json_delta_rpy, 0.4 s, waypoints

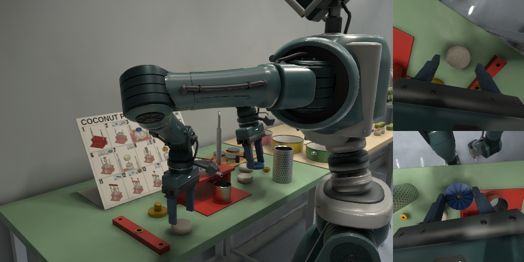R 238 -122 121, -23 4 -97, 19 98 0, 57. L 356 177 55, 0 0 -100, 9 100 0, 75. Base. Camera -38 929 485, 41 -88 -24, -91 -42 0

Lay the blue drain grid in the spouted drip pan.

{"right": {"position": {"x": 87.8, "y": 52.9, "z": 36.6}, "rotation": {"roll": 0.0, "pitch": 0.2, "yaw": -7.9}, "grip": 0.47}, "left": {"position": {"x": -0.1, "y": -0.3, "z": 0.1}}, "base": {"forward": -0.2, "left": 0.1, "turn_left": 0.0}}
